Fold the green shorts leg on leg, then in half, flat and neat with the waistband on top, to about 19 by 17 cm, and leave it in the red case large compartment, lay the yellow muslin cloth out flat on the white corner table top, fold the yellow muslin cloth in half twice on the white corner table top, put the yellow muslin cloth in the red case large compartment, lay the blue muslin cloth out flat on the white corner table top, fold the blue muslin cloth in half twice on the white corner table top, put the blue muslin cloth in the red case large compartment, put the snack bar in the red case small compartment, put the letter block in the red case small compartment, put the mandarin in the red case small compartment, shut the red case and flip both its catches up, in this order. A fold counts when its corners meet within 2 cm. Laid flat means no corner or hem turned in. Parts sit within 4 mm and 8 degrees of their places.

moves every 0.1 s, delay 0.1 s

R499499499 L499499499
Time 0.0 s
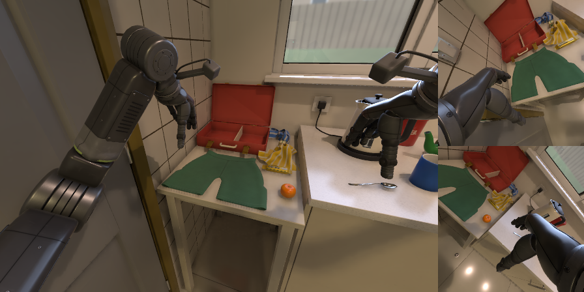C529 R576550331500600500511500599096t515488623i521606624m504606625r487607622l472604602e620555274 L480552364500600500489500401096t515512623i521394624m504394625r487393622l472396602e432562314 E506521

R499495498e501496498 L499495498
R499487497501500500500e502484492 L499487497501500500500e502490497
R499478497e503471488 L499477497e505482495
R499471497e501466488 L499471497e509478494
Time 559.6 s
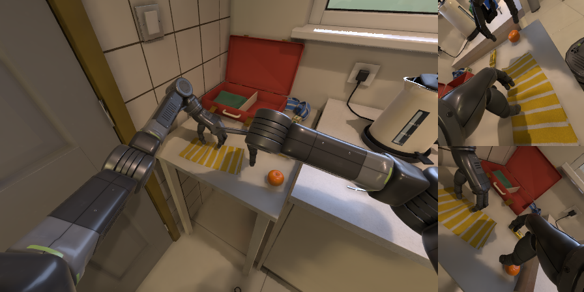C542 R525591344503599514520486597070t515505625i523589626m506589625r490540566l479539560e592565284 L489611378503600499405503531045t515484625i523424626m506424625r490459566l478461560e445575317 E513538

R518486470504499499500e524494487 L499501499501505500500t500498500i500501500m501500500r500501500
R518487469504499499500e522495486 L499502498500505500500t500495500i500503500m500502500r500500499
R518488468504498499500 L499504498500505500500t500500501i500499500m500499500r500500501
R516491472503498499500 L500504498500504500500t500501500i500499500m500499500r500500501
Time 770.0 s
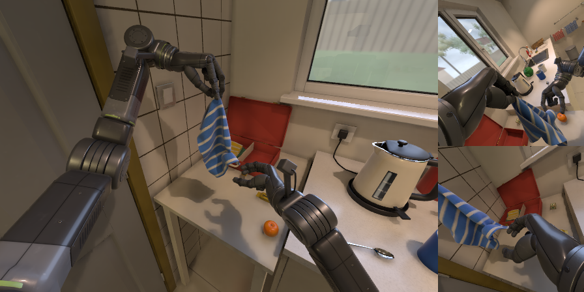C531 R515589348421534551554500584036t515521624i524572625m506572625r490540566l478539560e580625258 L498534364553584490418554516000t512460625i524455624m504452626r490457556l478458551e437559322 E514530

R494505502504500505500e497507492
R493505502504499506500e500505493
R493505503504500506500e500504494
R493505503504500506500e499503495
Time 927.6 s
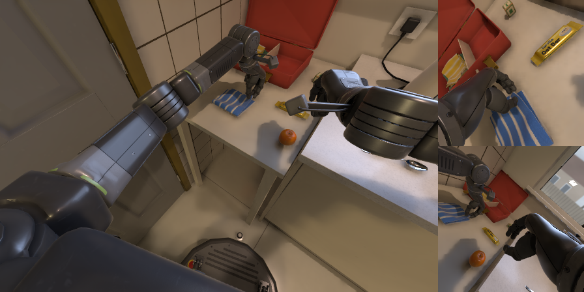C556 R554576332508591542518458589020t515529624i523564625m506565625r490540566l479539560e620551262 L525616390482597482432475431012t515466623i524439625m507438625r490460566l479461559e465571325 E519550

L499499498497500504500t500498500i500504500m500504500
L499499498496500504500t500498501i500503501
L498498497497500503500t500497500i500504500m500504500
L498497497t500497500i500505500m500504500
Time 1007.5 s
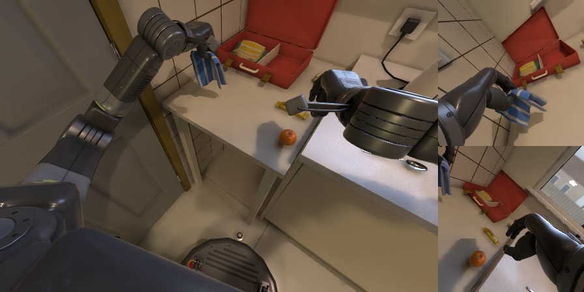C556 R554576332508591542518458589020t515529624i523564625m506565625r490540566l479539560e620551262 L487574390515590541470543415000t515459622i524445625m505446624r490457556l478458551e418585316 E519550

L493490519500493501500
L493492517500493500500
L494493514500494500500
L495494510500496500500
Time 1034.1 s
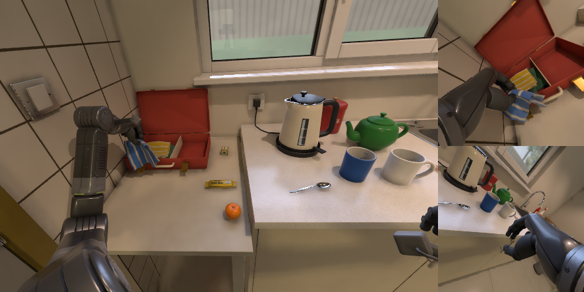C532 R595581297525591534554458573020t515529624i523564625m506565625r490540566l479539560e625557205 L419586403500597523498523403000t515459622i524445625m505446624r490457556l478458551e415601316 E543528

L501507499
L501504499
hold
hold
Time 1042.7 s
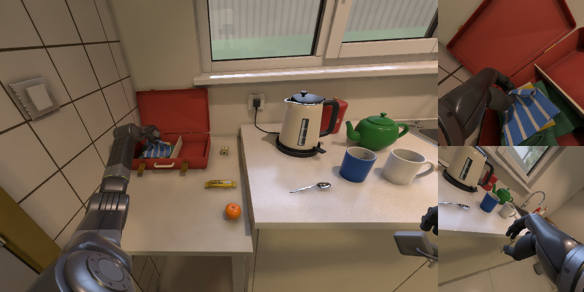C532 R595581297525591534554458573020t515529624i523564625m506565625r490540566l479539560e625557205 L421609444504592539492540409000t515459622i524445625m505446624r490457556l478458551e425594329 E543528

L500503502
L500504502501500500500
L501504502
L501503502502500500500
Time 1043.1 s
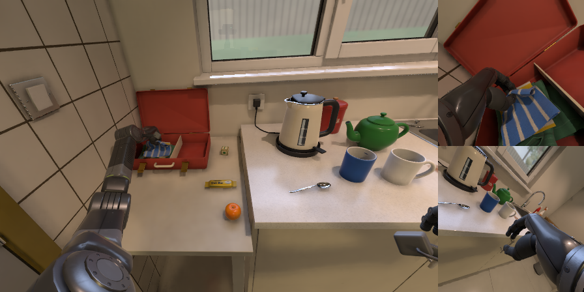C532 R595581297525591534554458573020t515529624i523564625m506565625r490540566l479539560e625557205 L420610445504591540492541409000t515459622i524445625m505446624r490457556l478458551e426594329 E543528

L500503501
L500502500
L500501500
L501500499
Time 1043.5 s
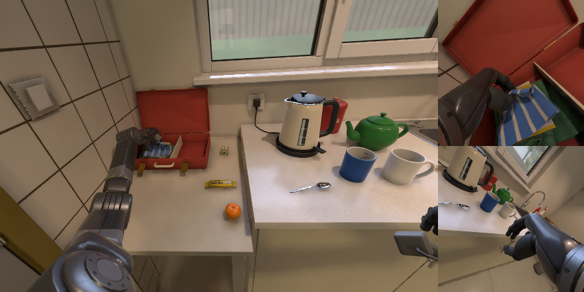C532 R595581297525591534554458573020t515529624i523564625m506565625r490540566l479539560e625557205 L420612446504591542492542410000t515459622i524445625m505446624r490457556l478458551e427594329 E543528

hold
hold
L500498499
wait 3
L500496500502500500500
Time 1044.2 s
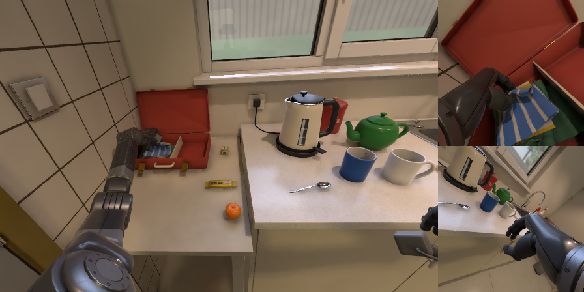C532 R595581297525591534554458573020t515529624i523564625m506565625r490540566l479539560e625557205 L421612446504591542492542410000t515459622i524445625m505446624r490457556l478458551e427594329 E543528

L501495502t501493498i499505498m501503499r500501502l500501501
L501495503503500500500t501503500i500497499m501496500r500502506l501501503
L501495502t500507502i500496500m501495501l501503506
L500496501502499500500t500513502i500490500m500490501r500501507l501502507
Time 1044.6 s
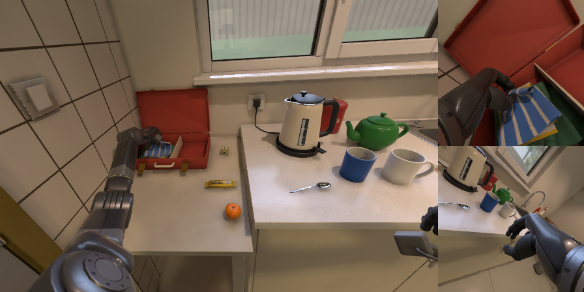C532 R595581297525591534554458573020t515529624i523564625m506565625r490540566l479539560e625557205 L421611448504589545492545411003t515461623i524443625m506443624r490459561l479460554e427594330 E543528

L500496501502499500500i500492501r500501505
L501497500503500500500t500506500l500500502
L501497499t500501500i500499500m500499500l500500501
L500498499
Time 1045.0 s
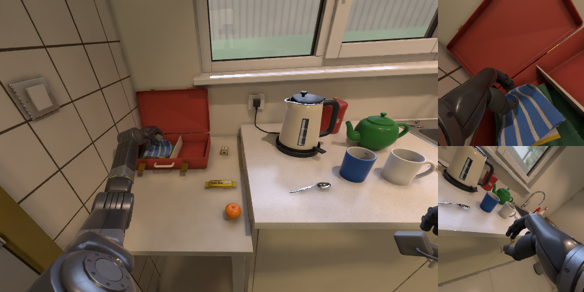C532 R595581297525591534554458573020t515529624i523564625m506565625r490540566l479539560e625557205 L421610448504588547492547412021t515471624i524435625m506435625r490460566l479461559e427595329 E543528

hold
hold
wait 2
L501498498501500500500
L500498499502500499500
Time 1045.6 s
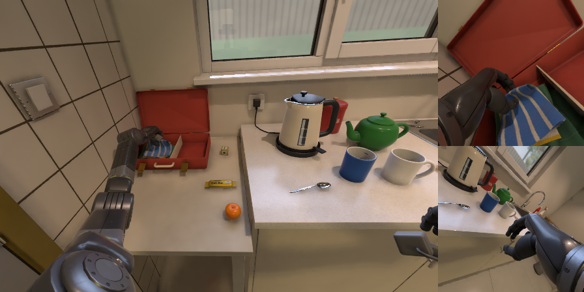C532 R595581297525591534554458573020t515529624i523564625m506565625r490540566l479539560e625557205 L421610448504588548492548413020t515471624i524436625m506435625r490460566l479461559e427595329 E543528

L500498499503500499500
L500497500504500499500
L500496501505500500500
L500495502505500500500
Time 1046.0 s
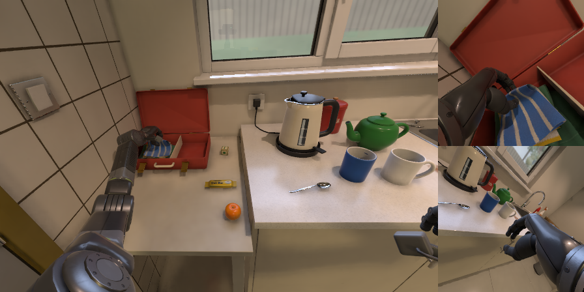C532 R595581297525591534554458573020t515529624i523564625m506565625r490540566l479539560e625557205 L421610449505585552493552415020t515471624i524436625m506435625r490460566l479461559e428596329 E543528

L500494504505500500500
L500494505505500499500
L500492504504500499500
L501491503504500500500
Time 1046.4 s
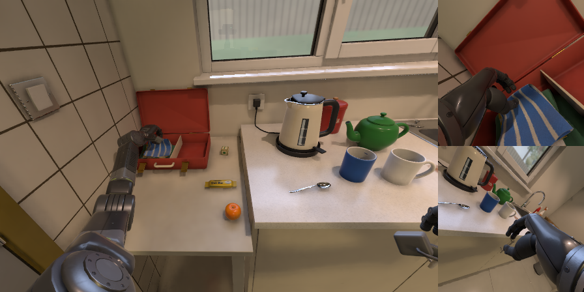C532 R595581297525591534554458573020t515529624i523564625m506565625r490540566l479539560e625557205 L421608451505582557493557418020t515471624i524436625m506435625r490460566l479461559e428596329 E543528

L501490501502500500500
L501490500
L500488499
L500488499499500500500
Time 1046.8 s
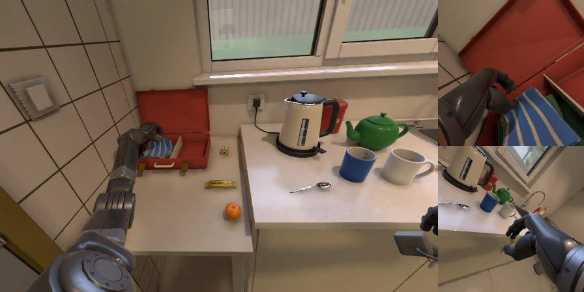C532 R595581297525591534554458573020t515529624i523564625m506565625r490540566l479539560e625557205 L421604452505581558493559419020t515471624i524436625m506435625r490460566l479461559e429595330 E543528

L500488498
L500488498
L500489498499500500500
L500488498
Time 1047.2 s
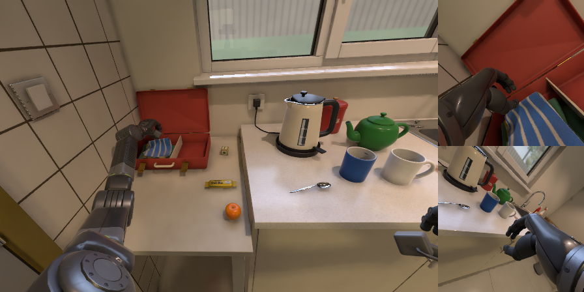C532 R595581297525591534554458573020t515529624i523564625m506565625r490540566l479539560e625557205 L421600452505582557493558418020t515471624i524436625m506435625r490460566l479461559e428593331 E543528

L501489497
L501489496499500500500
L501489495
L501488494
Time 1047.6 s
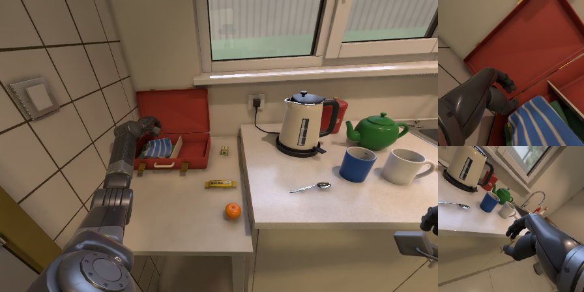C532 R595581297525591534554458573020t515529624i523564625m506565625r490540566l479539560e625557205 L421596451505583556493557418020t515471624i524436625m506435625r490460566l479461559e427592331 E543528

L501490494499500501500
L500490494
L501491494499500500500
L501491494
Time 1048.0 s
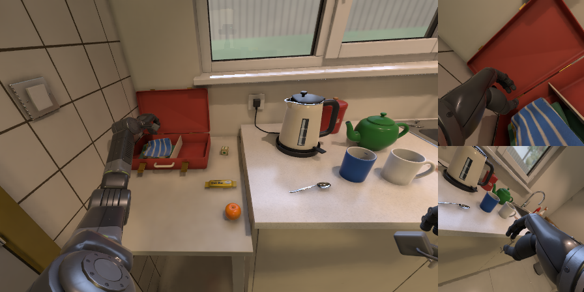C532 R595581297525591534554458573020t515529624i523564625m506565625r490540566l479539560e625557205 L421593449505583555493555417020t515471624i524436625m506435625r490460566l479461559e426592330 E543528

L501492494
L501494495
L501496497499500500500
hold
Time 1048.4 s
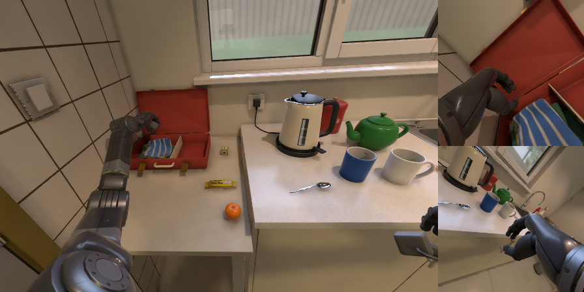C532 R595581297525591534554458573020t515529624i523564625m506565625r490540566l479539560e625557205 L421591448505584555493555417020t515471624i524436625m506435625r490460566l479461559e425592330 E543528

hold
L500499498
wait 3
L502500498500501500500t500495500i500504500m500505500
L503502497499501500500
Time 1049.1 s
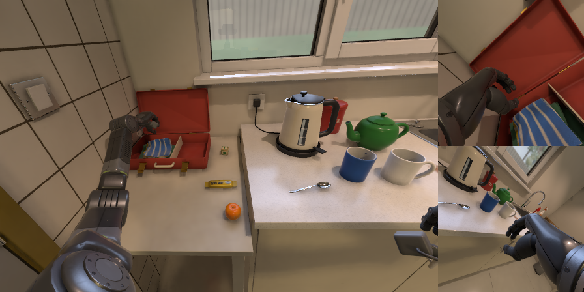C532 R595581297525591534554458573020t515529624i523564625m506565625r490540566l479539560e625557205 L421591448505584554493555416020t515471624i524436625m506436625r490460566l479461559e425592330 E543528

L504505496498501500500t500495500i500504500m500505500
L505506496498501500500t500499500i500501500m500501500
L505508496498501501500t500495498i500502499m500502499r500500499l500500499
L505509496497501501500t500498500i500502500m500502500r500499500l501500500
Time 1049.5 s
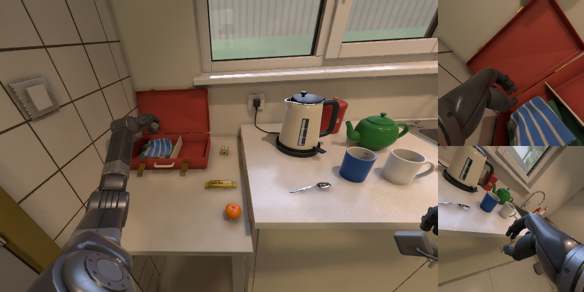C532 R595581297525591534554458573020t515529624i523564625m506565625r490540566l479539560e625557205 L423594447506585552491553415010t515465624i524440625m506441625r490460566l479461559e425593329 E543528

L505509497497501500500t500497500i500501500m500502500r500499500
L505509497497501500500t501492498i499503499m500504499r500500498l500499498
L505509498497501500500t500501500i500501500m500500501r500501500l500500501
L504509499497501501500m500499501l500500501
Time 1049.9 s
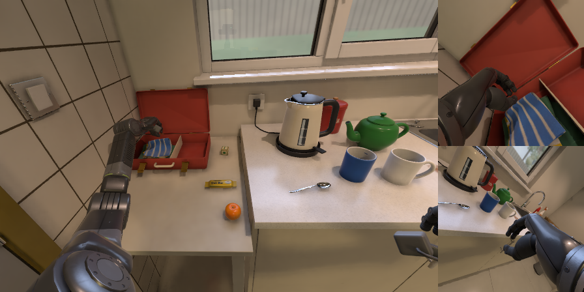C532 R595581297525591534554458573020t515529624i523564625m506565625r490540566l479539560e625557205 L425598446506587548490549413000t516459623i523443624m506444624r490460565l479461558e426594329 E543528

L504509500497501500500r500500501
L504508500498501500500
L503509501
L503509502499500500500
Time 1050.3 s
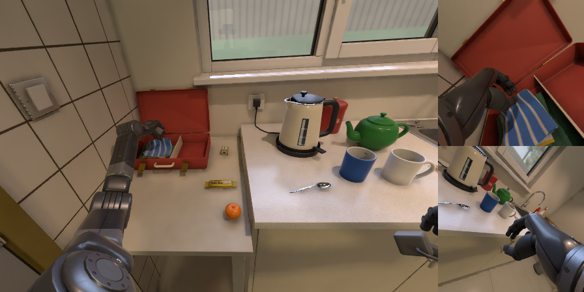C532 R595581297525591534554458573020t515529624i523564625m506565625r490540566l479539560e625557205 L426603446506589545489545412006t515464624i524442625m506443626r490460566l479461560e427594329 E543528

L502510503
L502510504
L502509504500500501500
L502508504
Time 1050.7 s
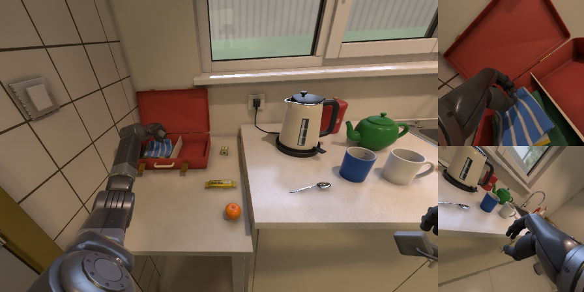C532 R595581297525591534554458573020t515529624i523564625m506565625r490540566l479539560e625557205 L427608448506590544489545411006t515464624i524442625m506443626r490460566l479461560e429594331 E543528

L501508504
L501507505500500500500
L500505504
L500503503
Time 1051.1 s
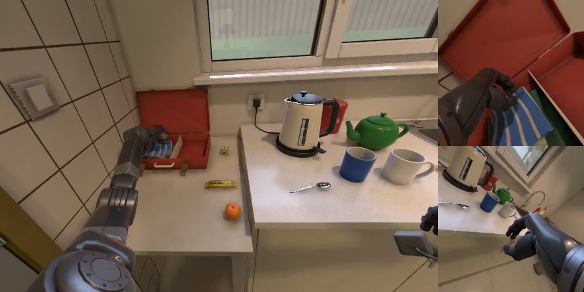C532 R595581297525591534554458573020t515529624i523564625m506565625r490540566l479539560e625557205 L427611450505590544488544411006t515464624i524442625m506443626r490460566l479461560e431592332 E543528

hold
hold
hold
hold
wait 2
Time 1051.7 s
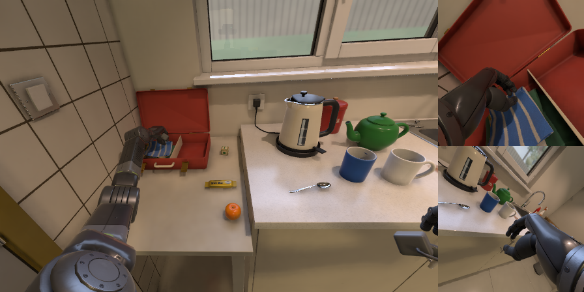C532 R595581297525591534554458573020t515529624i523564625m506565625r490540566l479539560e625557205 L427612451505590544488544411006t515464624i524442625m506443626r490460566l479461560e431592333 E543528

L501499499
L501500499
L500500499
L500501499
L500501499
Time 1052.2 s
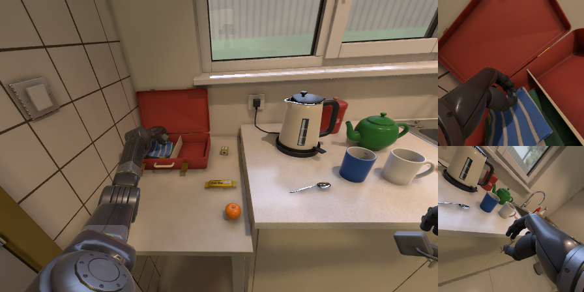C532 R595581297525591534554458573020t515529624i523564625m506565625r490540566l479539560e625557205 L427613451505590544488544411006t515464624i524442625m506443626r490460566l479461560e431592333 E543528

L500501499
L500501499
L500501499
L500501499
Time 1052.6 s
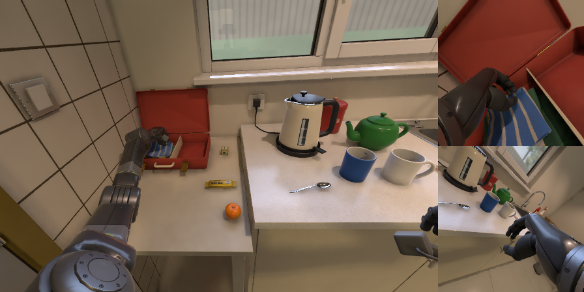C532 R595581297525591534554458573020t515529624i523564625m506565625r490540566l479539560e625557205 L427614451505590544488544411006t515464624i524442625m506443626r490460566l479461560e432592333 E543528

L500500499499500499500
L500500499
L500499499500500500500
hold
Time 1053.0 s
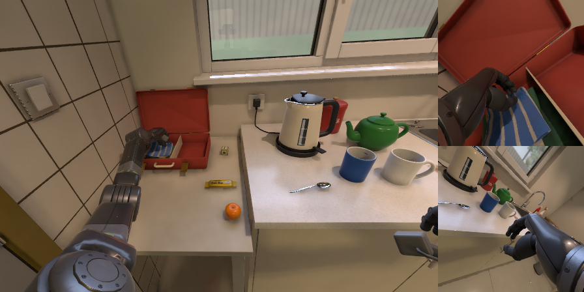C532 R595581297525591534554458573020t515529624i523564625m506565625r490540566l479539560e625557205 L427615451506590543489544411006t515464624i524442625m506443626r490460566l479461560e432592333 E543528

hold
Lt499500501
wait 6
Lt500500499
hold
hold
hold
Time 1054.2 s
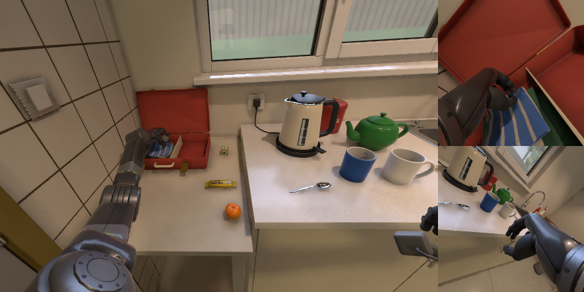C532 R595581297525591534554458573020t515529624i523564625m506565625r490540566l479539560e625557205 L427615451506590543489544411006t515464624i524442625m506443626r490460566l479461560e432592333 E543528

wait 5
L500496499
L500494499
L500490499t500500501
L500488499
L500487499
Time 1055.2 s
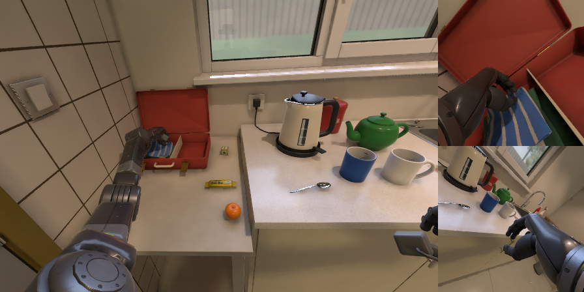C532 R595581297525591534554458573020t515529624i523564625m506565625r490540566l479539560e625557205 L427613452506590543489544411006t515464625i524442625m506443626r490460566l479461560e432591334 E543528

L501487498
L501486498t500500499
L501486498501501500500
L501486497
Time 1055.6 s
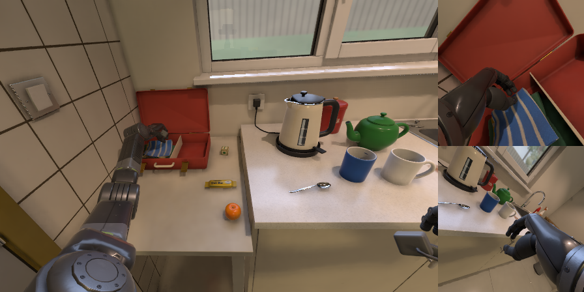C532 R595581297525591534554458573020t515529624i523564625m506565625r490540566l479539560e625557205 L428608452506590543489544411006t515464624i524442625m506443626r490460566l479461560e431589334 E543528

L500486496501501500500
L500485495
L501487495501501500500
L501487494
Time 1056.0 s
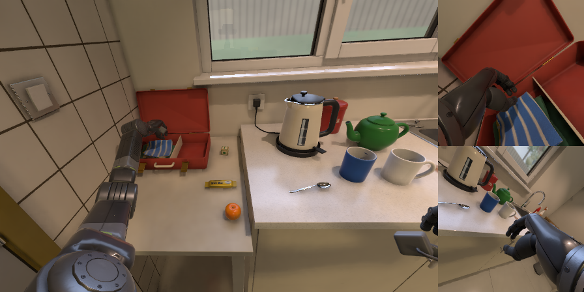C532 R595581297525591534554458573020t515529624i523564625m506565625r490540566l479539560e625557205 L428603450506589545487545412006t515464624i524442625m506443626r490460566l479461560e430589333 E543528

L501486494502501500500
L501487494
L502489494
L501490494
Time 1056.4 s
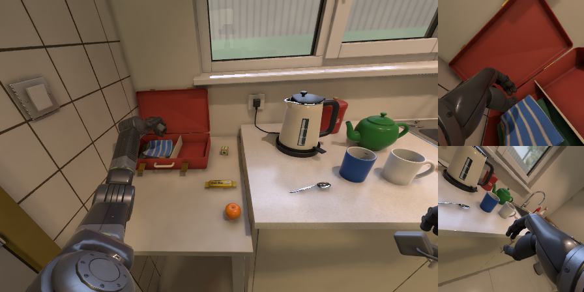C532 R595581297525591534554458573020t515529624i523564625m506565625r490540566l479539560e625557205 L428598449507589546486546412006t515464624i524442625m506443626r490460566l479461560e428590332 E543528

L501492495
L500495497501501499500
hold
L500498499500500500500
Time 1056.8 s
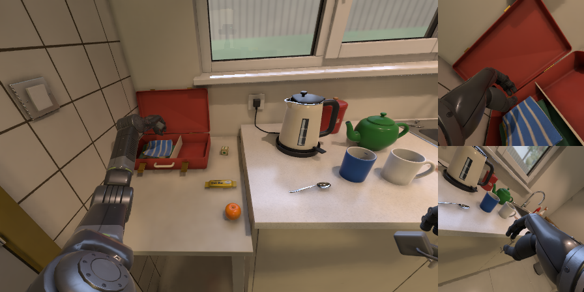C532 R595581297525591534554458573020t515529624i523564625m506565625r490540566l479539560e625557205 L428596448508588547486547413006t515464624i524442625m506443626r490460566l479461560e427590332 E543528

hold
hold
L504496495499500500500t500503500i500497500m500496499
L507493491497500500500t500509500i500491500m500491499
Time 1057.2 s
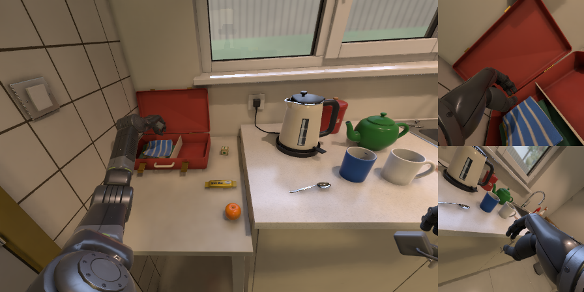C532 R595581297525591534554458573020t515529624i523564625m506565625r490540566l479539560e625557205 L428596448507588546486547413006t515464624i524442625m506443626r490460566l479461560e427590332 E543528

L511489487495500501500t500514500i500486500m500486500
L514487484493499501500t500517500i500484500m500484500
L517486482492499501500t500516500i500485500m500485500
L518487481491499501500m500490500
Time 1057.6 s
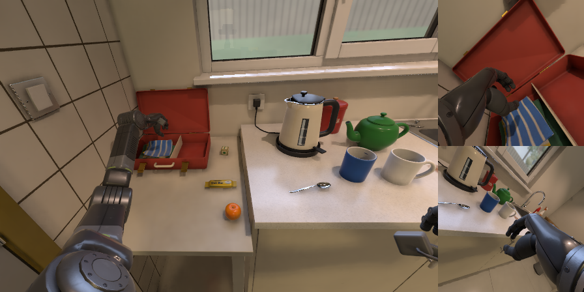C532 R595581297525591534554458573020t515529624i523564625m506565625r490540566l479539560e625557205 L434592441506592538487538409045t515483624i524423625m506423625r490460566l479461560e426590331 E543528

L519490481491500502500
L520494480492500501500
L521497480493499501500
L521498480494499500500
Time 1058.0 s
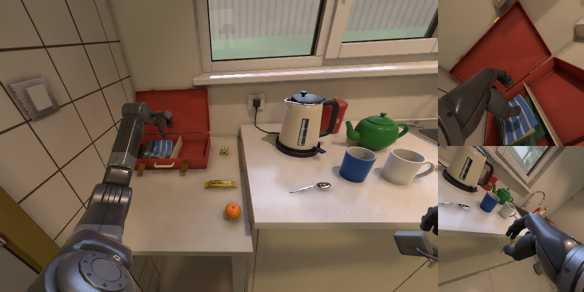C532 R595581297525591534554458573020t515529624i523564625m506565625r490540566l479539560e625557205 L441590435504596529487529405054t515488624i524419625m506418625r490460566l479461560e426590331 E543528

L521498481495499500500
L522499481495499500500
L523499481495499501500
L524499481495499501500
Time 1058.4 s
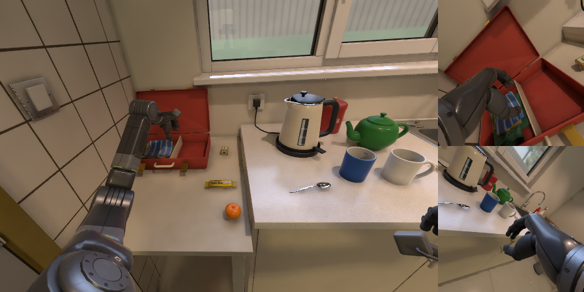C532 R595581297525591534554458573020t515529624i523564625m506565625r490540566l479539560e625557205 L449590427503598522488522403055t515488624i524419625m506418625r490460566l479461560e428592331 E543528

L524499481495500500500
L523499481495500500500
L522499481495499501500
L522500481496499501500
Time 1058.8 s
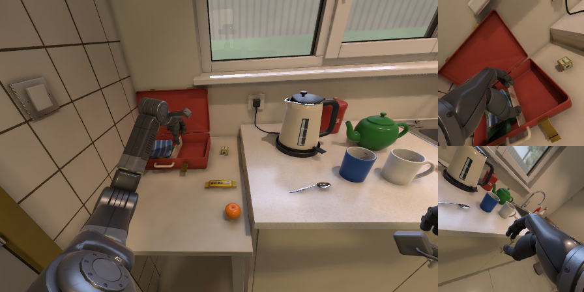C532 R595581297525591534554458573020t515529624i523564625m506565625r490540566l479539560e625557205 L459590419502599515489515402055t515488624i524419625m506418625r490460566l479461560e430593331 E543528

L523500480495499500500
L523500480495499500500
L522499480496499500500
L521500480497499500500
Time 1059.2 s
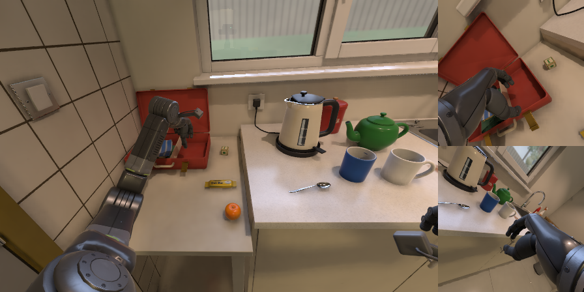C532 R595581297525591534554458573020t515529624i523564625m506565625r490540566l479539560e625557205 L468591412501600509491509401055t515488624i524419625m506418625r490460566l479461560e433595332 E543528

L521502479497499500500
L522503479497499500500
L523504478497499500500
L522504478498499500500
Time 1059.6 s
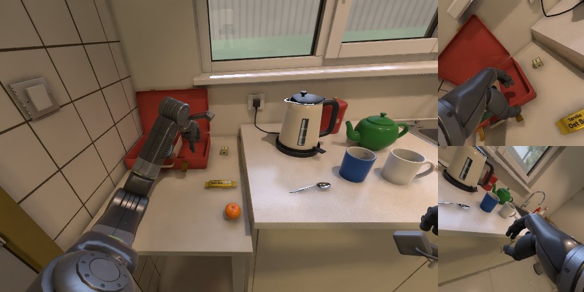C532 R594581297525591534554458573020t515529624i523564625m506565625r490540566l479539560e625557205 L477593403501600505492505400055t515488624i524419625m506418625r490460566l479461560e436597332 E543528

L521505478498499500500
L521507478497499500500
L520508479497499500500
L519508479498498500500
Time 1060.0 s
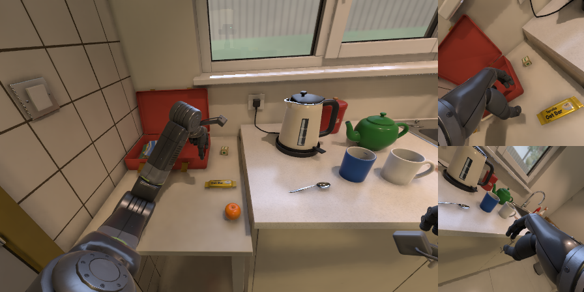C532 R594581297525591534554458573020t515529624i523564625m506565625r490540566l479539560e624557205 L485596395501600502494502400055t515488624i524419625m506418625r490460566l479461560e440601331 E543528

L517509481498498501500
L516510482498499501500
L514513484498500500500
L512516485
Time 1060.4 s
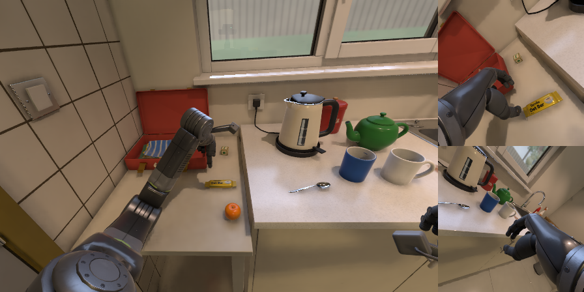C532 R594581297525591534554458573020t515529624i523564625m506565625r490540566l479539560e624557205 L492601387500600499496499400055t515488624i524419625m506418625r490460566l479461560e443604330 E543528

L510520486
L508520488
L507518491
L505513494
